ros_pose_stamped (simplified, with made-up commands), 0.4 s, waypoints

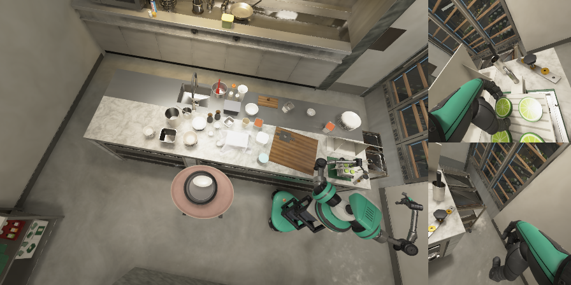R 456 -363 319, -1 0 -100, 92 -39 -1, 26, tips 16 18 107, 16 76 107, 6 43 75, -10 40 66, -21 39 59. L 580 34 168, -2 -1 -100, -90 43 2, 51, tips 15 -14 124, 23 -80 125, 7 -80 125, -9 -40 63, -22 -39 58. Base. Camera -822 833 1925, 30 22 -93, 69 -73 5
right_pose: {position: {x: 0.4561, y: -0.3629, z: 0.3189}, orientation: {x: -0.834, y: -0.552, z: 0.002, w: 0.003}}
right_gripper: {position: 0.0265}
right_thumb: {thumb_x: 0.0164, thumb_y: 0.0180, thumb_z: 0.1069}
right_index: {index_x: 0.0162, index_y: 0.0755, index_z: 0.1074}
right_middle: {middle_x: 0.0061, middle_y: 0.0434, middle_z: 0.0745}
right_ring: {ring_x: -0.0097, ring_y: 0.0401, ring_z: 0.0659}
right_little: {little_x: -0.0214, little_y: 0.0388, little_z: 0.0594}
left_pose: {position: {x: 0.5802, y: 0.0342, z: 0.1677}, orientation: {x: 0.532, y: -0.847, z: -0.004, w: 0.012}}
left_gripper: {position: 0.0510}
left_thumb: {thumb_x: 0.0149, thumb_y: -0.0136, thumb_z: 0.1244}
left_index: {index_x: 0.0235, index_y: -0.0796, index_z: 0.1252}
left_middle: {middle_x: 0.0067, middle_y: -0.0796, middle_z: 0.1254}
left_ring: {ring_x: -0.0095, ring_y: -0.0403, ring_z: 0.0632}
left_little: {little_x: -0.0216, little_y: -0.0387, little_z: 0.0580}
base: {forward: 0.0000, left: 0.0000, turn_left: 0.000}

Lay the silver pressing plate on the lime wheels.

right_pose: {position: {x: 0.4560, y: -0.3629, z: 0.3190}, orientation: {x: -0.834, y: -0.552, z: 0.002, w: 0.003}}
right_gripper: {position: 0.0263}
right_thumb: {thumb_x: 0.0164, thumb_y: 0.0179, thumb_z: 0.1069}
right_index: {index_x: 0.0159, index_y: 0.0755, index_z: 0.1073}
right_middle: {middle_x: 0.0061, middle_y: 0.0434, middle_z: 0.0742}
right_ring: {ring_x: -0.0097, ring_y: 0.0401, ring_z: 0.0660}
right_little: {little_x: -0.0212, little_y: 0.0388, little_z: 0.0595}
left_pose: {position: {x: 0.5794, y: 0.0342, z: 0.1783}, orientation: {x: 0.532, y: -0.847, z: -0.004, w: 0.012}}
left_thumb: {thumb_x: 0.0150, thumb_y: -0.0137, thumb_z: 0.1244}
left_index: {index_x: 0.0234, index_y: -0.0798, index_z: 0.1252}
left_middle: {middle_x: 0.0066, middle_y: -0.0789, middle_z: 0.1254}
left_ring: {ring_x: -0.0095, ring_y: -0.0404, ring_z: 0.0660}
left_little: {little_x: -0.0214, little_y: -0.0387, little_z: 0.0597}
base: {forward: 0.0001, left: -0.0001, turn_left: -0.001}
